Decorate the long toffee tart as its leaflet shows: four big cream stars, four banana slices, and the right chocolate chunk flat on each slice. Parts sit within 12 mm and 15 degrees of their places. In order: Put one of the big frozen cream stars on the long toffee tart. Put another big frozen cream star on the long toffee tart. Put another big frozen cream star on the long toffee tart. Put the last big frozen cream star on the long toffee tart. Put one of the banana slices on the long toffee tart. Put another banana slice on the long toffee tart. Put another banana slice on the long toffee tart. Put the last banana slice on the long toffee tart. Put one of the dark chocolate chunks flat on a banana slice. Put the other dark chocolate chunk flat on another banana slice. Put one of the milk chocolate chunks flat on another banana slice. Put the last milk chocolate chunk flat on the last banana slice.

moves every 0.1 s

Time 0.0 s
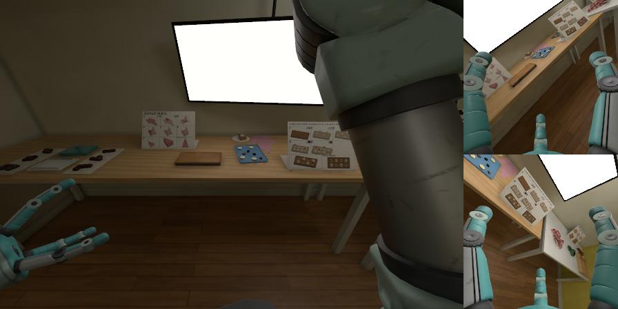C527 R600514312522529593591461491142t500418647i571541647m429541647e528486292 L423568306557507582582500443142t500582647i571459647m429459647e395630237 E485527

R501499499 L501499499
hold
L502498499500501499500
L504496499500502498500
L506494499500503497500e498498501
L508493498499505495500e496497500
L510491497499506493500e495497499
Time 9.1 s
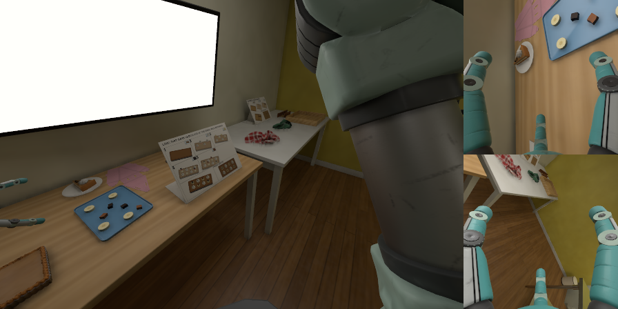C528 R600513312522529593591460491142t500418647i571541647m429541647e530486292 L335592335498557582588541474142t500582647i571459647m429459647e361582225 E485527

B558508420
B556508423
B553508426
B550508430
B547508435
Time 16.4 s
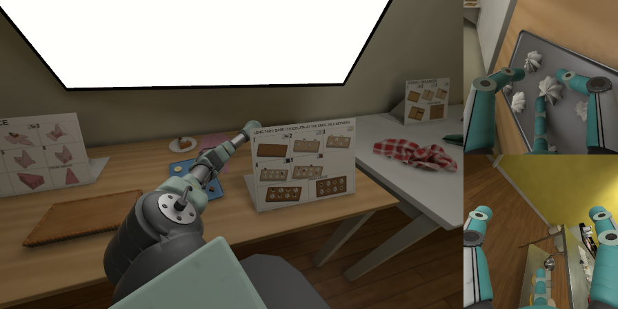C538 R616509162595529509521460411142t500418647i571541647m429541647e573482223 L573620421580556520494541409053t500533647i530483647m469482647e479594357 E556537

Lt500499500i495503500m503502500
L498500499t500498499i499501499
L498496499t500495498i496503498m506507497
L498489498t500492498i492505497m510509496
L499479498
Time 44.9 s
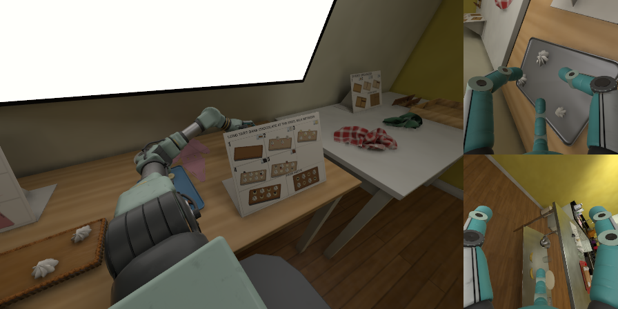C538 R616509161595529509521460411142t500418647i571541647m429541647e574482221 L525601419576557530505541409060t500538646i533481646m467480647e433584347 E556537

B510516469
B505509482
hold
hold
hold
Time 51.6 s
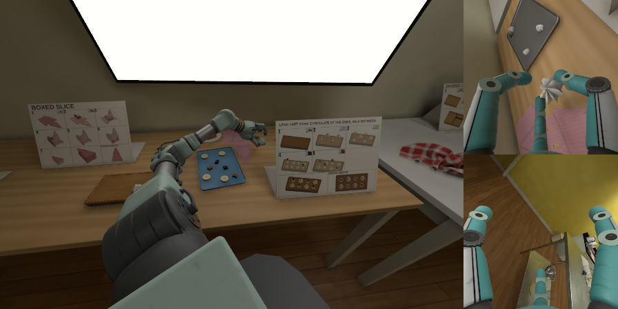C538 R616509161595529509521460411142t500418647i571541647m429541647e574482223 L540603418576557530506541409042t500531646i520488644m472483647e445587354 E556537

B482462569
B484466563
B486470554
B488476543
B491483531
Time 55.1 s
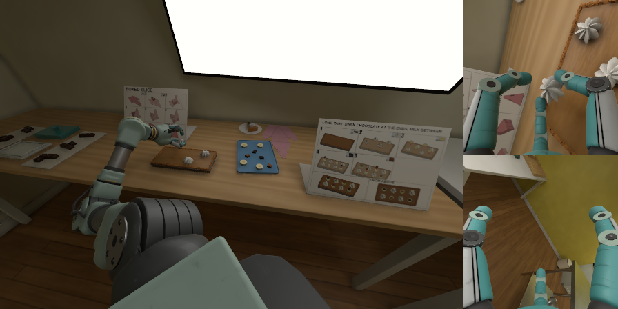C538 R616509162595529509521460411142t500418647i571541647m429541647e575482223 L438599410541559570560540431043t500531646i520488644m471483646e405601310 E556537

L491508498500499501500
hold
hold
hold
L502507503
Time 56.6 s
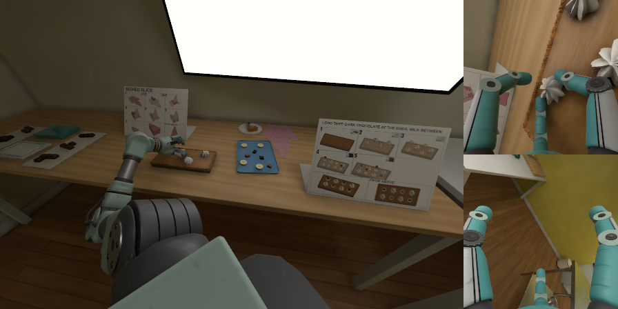C538 R616509162595529509521460411142t500418647i571541647m429541647e574482223 L436615412539559570561540432043t500531646i520488644m471483646e410610308 E556537

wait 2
L500497499t500497499m503504499
L500495499t500499500m501500500
L500493499t500501500i501499500m499499500
L500489499t500503500i503498500m497499500
L500482499t500504500i504498500m496499500
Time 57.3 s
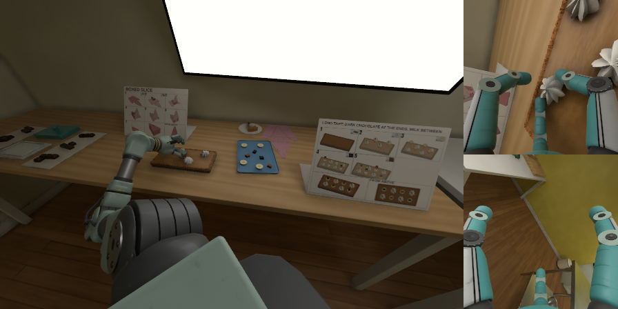C538 R616509162595529509521460411142t500418647i571541647m429541647e574482223 L436614412539559570561540432046t500533647i521488644m470481647e410609308 E556537

L501474499t500505500i508495501m496499500
L507467503t500503500i508495502m498499500
L516466507i507496502m500500499
L531473516500499500500i505498501m501500500
L544483523500498500500i503499501e511489531
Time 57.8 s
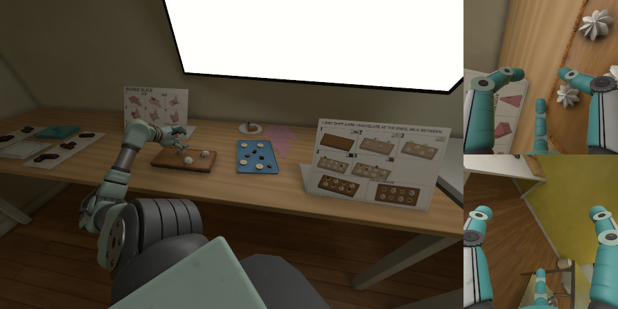C538 R616509162595529509521460411142t500418647i571541647m429541647e575482223 L441602415539559570561540432058t500538647i531482646m467481646e407602313 E556537

L554491528501497499500
L559495530501496499500i501499500
L561495531501495499500
L561495531501495500500
L560496531502495500500
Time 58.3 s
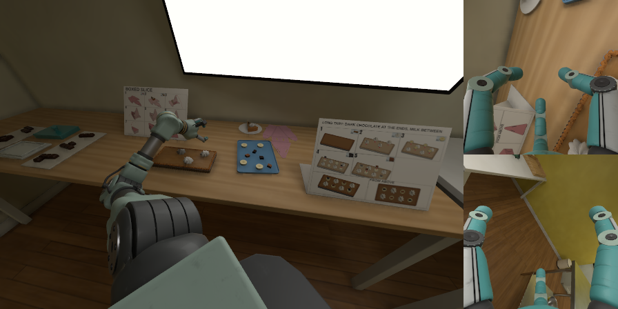C538 R616509162595529509521460411142t500418647i571541647m429541647e574482223 L464600428536559573565540436060t500538647i533481646m467481647e415597329 E556537

L561496531502495500500
L561496531501495499500
L557496530501496499500
L539496521
L520497510501499500500
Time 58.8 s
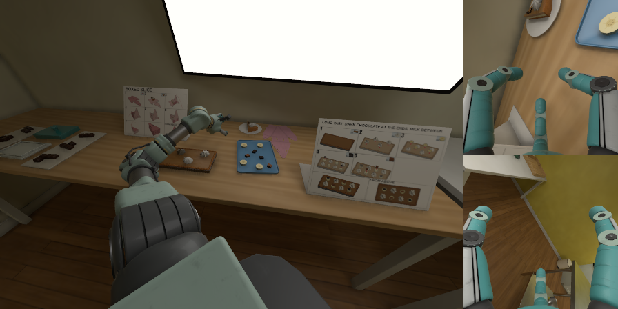C538 R616509162595529509521460411142t500418647i571541647m429541647e574482223 L488599441531558575569541440060t500538647i533481646m467481647e425584345 E556537

hold
L501498499
hold
hold
B501501497
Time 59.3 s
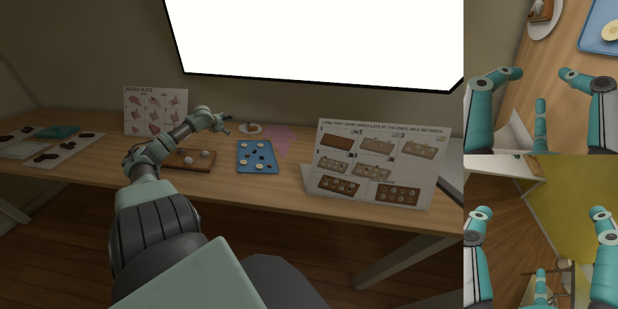C538 R616509162595529509521460411142t500418647i571541647m429541647e574482223 L490599442531557576569541441060t500538647i533481646m467481647e426583346 E556537

B502506489
B505513478
B508519466
B511525455
B513530445
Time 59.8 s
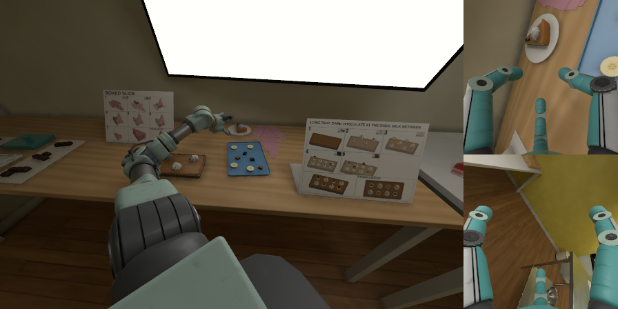C538 R616509162595529509521460411142t500418647i571541647m429541647e574482224 L490599442531557576569541441060t500538647i533481646m467481647e426583347 E556537

B516534436
B518538429
B519541425
B520542422
B520542421
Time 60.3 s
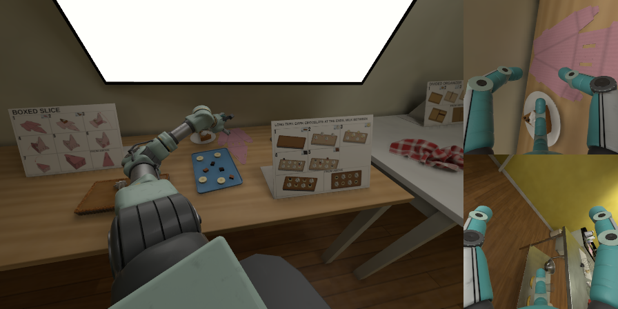C538 R616509162595529509521460411142t500418647i571541647m429541647e574482223 L490600442531557576569541441060t500538647i533481646m467481647e427583346 E556537

B520541422
B519540425
B517538430
B515534437
B514529445
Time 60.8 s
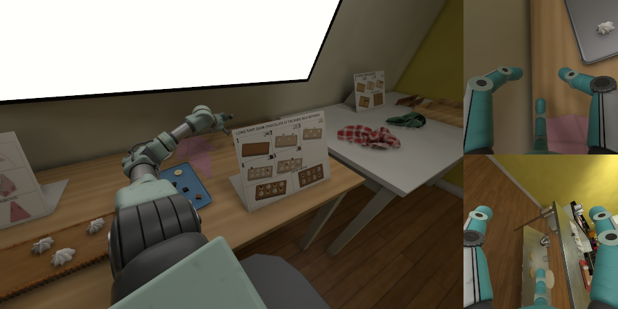C538 R616509161595529509521460411142t500418647i571541647m429541647e574482222 L490600441531558576569541441060t500538647i533481646m467481647e426583345 E556537

B511524455
B508519466
B505513477
B502506489
hold
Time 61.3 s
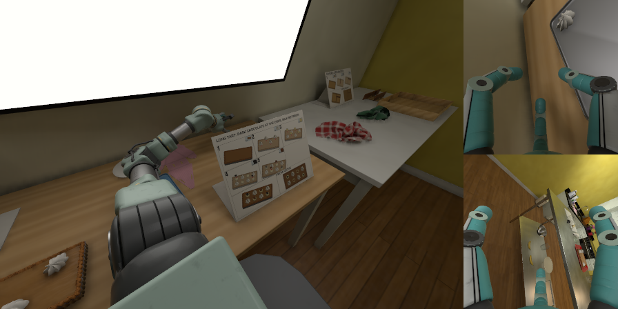C538 R616509161595529509521460411142t500418647i571541647m429541647e574481221 L490600441531558576569541441060t500538647i533481646m467481647e426583345 E556537

hold
hold
hold
hold
hold
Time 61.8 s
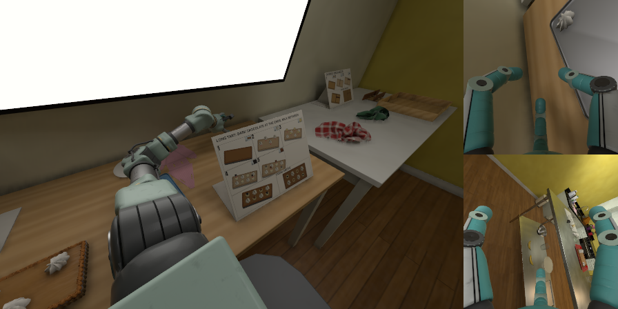C538 R616509162595529509521460411142t500418647i571541647m429541647e574482223 L489600442531558576569541441060t500538647i533481646m467481647e426583346 E556537

hold
hold
hold
hold
hold
L508503496502499499500t500503500i502499500m498499500
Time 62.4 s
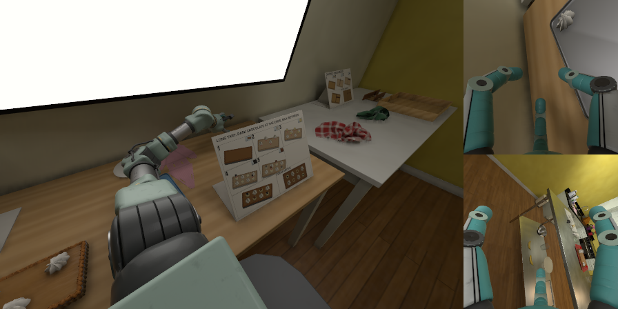C538 R616509162595529509521460411142t500418647i571541647m429541647e574482223 L489600442531557576569541441060t500538647i533481646m467481647e426583346 E556537

L517507494503498499500
L530510497504496498500
L538508505505493498500
L541505512503492499500
L540502516501492500500
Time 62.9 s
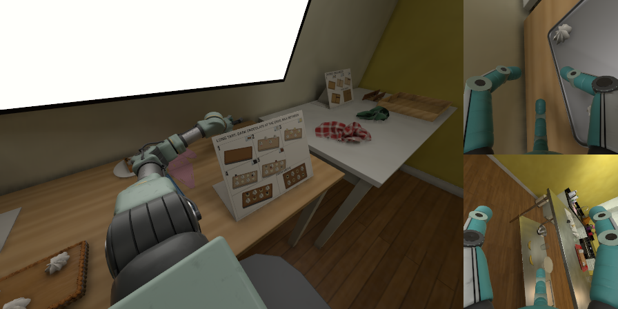C538 R616509162595529509521460411142t500418647i571541647m429541647e574482223 L501603443527553580574542448064t500540647i535480646m466480647e433585350 E556537

L539500517499494500500
L539499517497498501500
L533498514497501501500
L521497508
hold
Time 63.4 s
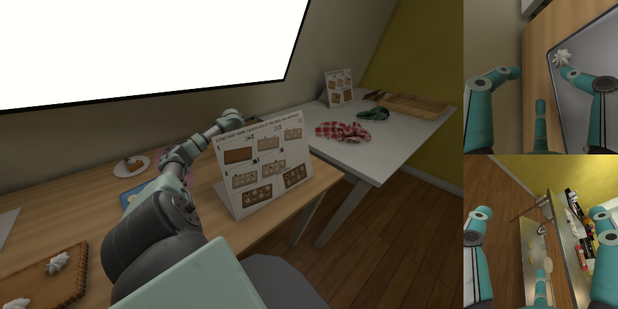C538 R616509161595529509521460411142t500418647i571541647m429541647e574482222 L515604450523556579575541449064t500540647i535480646m466480647e452589355 E556537

hold
L500498499
hold
hold
hold
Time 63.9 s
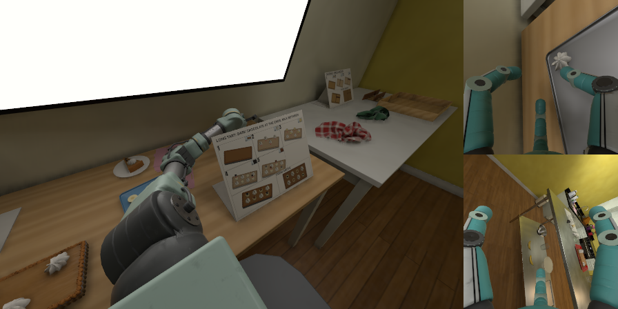C538 R616509161595529509521460411142t500418647i571541647m429541647e574482223 L515604450523556579575541449064t500540647i535480646m466480647e453589356 E556537

Le497491503
Le492483504
Le490476506
Le491475506
Le492476505
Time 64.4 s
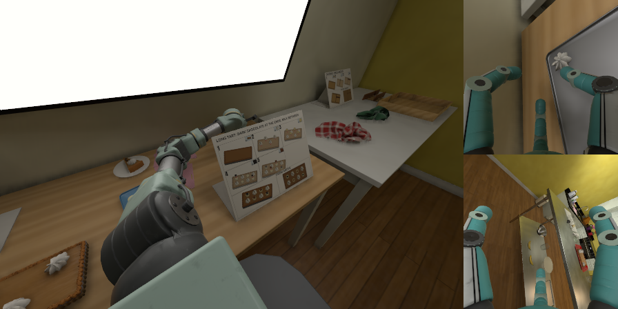C538 R616509161595529509521460411142t500418647i571541647m429541647e574482223 L516604450523556579575542449064t500540647i535480646m466480647e450582357 E556537

Le494478505
Le495479504
Le497481504
hold
hold
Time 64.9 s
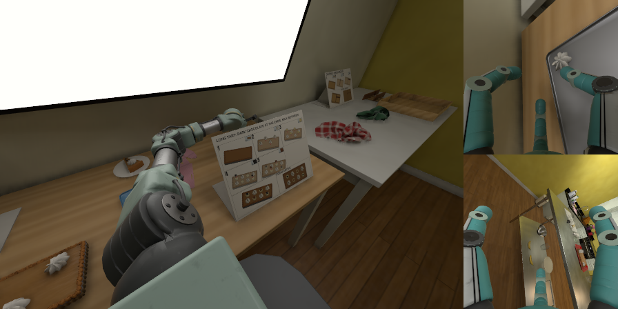C538 R616509161595529509521460411142t500418647i571541647m429541647e574482223 L515604450523556579575542449064t500540647i535480646m466480647e447574359 E556537

Le500495501
hold
hold
hold
hold
L510504511
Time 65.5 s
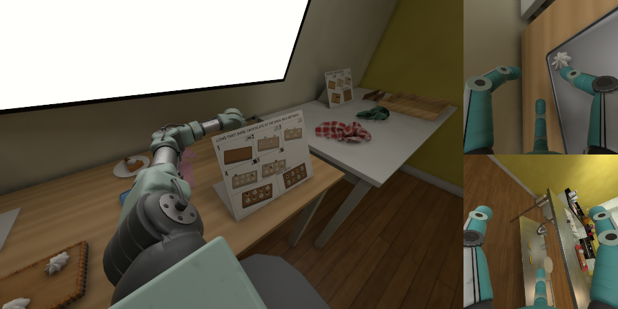C538 R616509161595529509521460411142t500418647i571541647m429541647e574482223 L515604450523556579575541449064t500540647i535480646m466480647e447572359 E556537

L521511523499500500500
L529518531
L529522531
L521524522
L511525512
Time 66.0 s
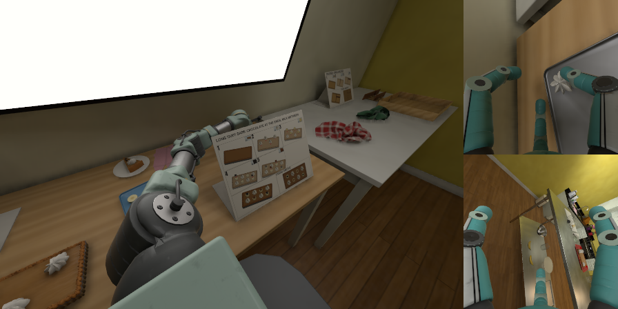C538 R616509162595529509521460411142t500418647i571541647m429541647e573482222 L525612461523558578575540448064t500540647i535480646m466480647e465579361 E556537

L504522504
L500518501
L500510500
L500504499
hold
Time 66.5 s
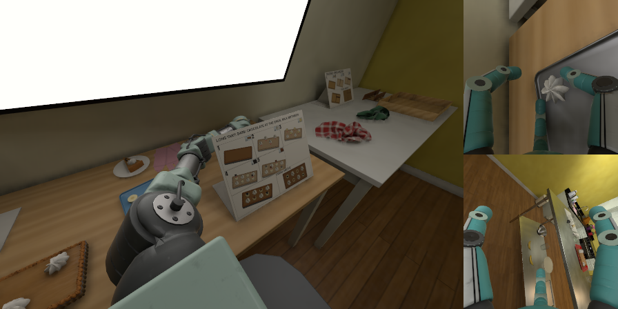C538 R615509161595529509521460411142t500418647i571541647m429541647e574482222 L526619463523557579575541448064t500540646i535480646m466480647e469582361 E556537

hold
hold
L499501498t500496500i497502500m504502500
L499503497t500488500i490506500m510506500
L499504497i490506500m510506500
L499502497i493504500m506504500
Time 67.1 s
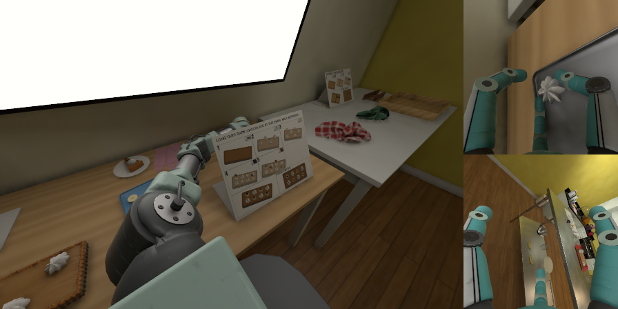C538 R616509162595529509521460411142t500418647i571541647m429541647e573482223 L526620462524557579575540448048t500531647i526485646m471481648e468583361 E556537

L499497498t500500499i499500499m504505498
L499492498500501501500t500497498i497502498m508509496
L499483499
L500473498t500492498i495503498m508508497
L500463497500503500500t500491498i496502499
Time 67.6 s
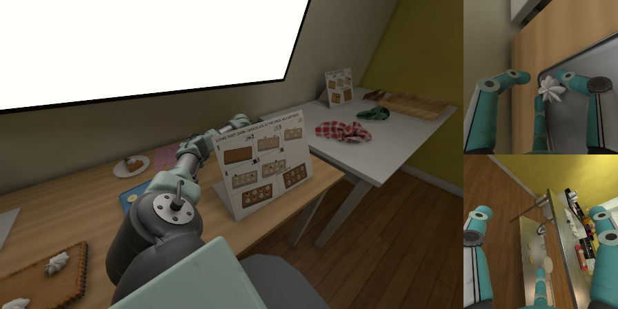C538 R616509161595529509521460411142t500418647i571541647m429541647e573482222 L526615462524557578575541447043t500532646i522488644m474482646e467581361 E556537

L500455495500506500500
L503449488500510500500
L506447478500513500500t500493498m506510497e477477502
L509447468500516500500
L511447461500519500500
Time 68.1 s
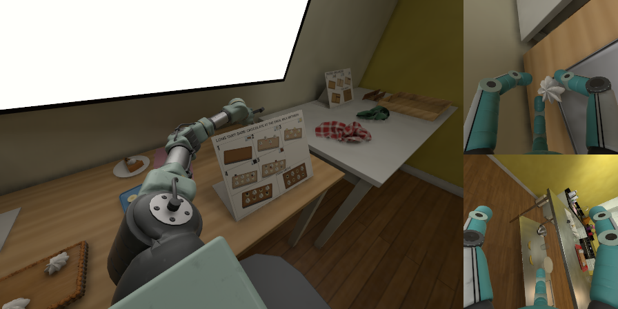C538 R616509161595529509521460411142t500418647i571541647m429541647e573482222 L528597456534557575567541438041t500531646i520489644m473482646e459573362 E556537

L513448457500521500500
L514448455500522499500
L515448455500522500500
L515448455500520500500
L515447455500518500500
